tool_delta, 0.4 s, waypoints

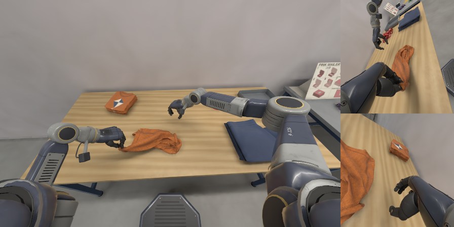R 34 561 475, 0 100 0, -81 0 59, 42, tips 15 18 124, 24 75 125, 6 75 125, -10 40 66, -21 39 59. L -247 529 251, 1 100 0, -83 1 -56, 0, tips 15 -41 125, 24 -50 126, 6 -47 126, -10 -43 56, -22 -42 51. Base. Head 0 49. Camera 1504, 0 75 66, 100 0 0

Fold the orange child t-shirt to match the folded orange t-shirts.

R501501501500500499499t500500500m500501500r500500500l500500500 L501504504500500500500t507458474i493521489m497520487r500500500l500500500 B500500500 E501500
